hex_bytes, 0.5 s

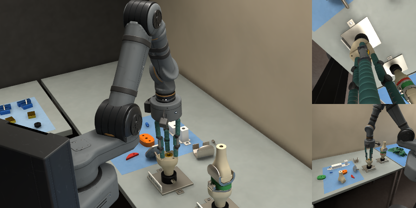R -10 957 1466, 0 100 -1, 80 1 59, 36. Base. Camera 1081, -3 47 88, 100 5 0

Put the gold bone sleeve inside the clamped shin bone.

82680B7207FE80281DB74800800800
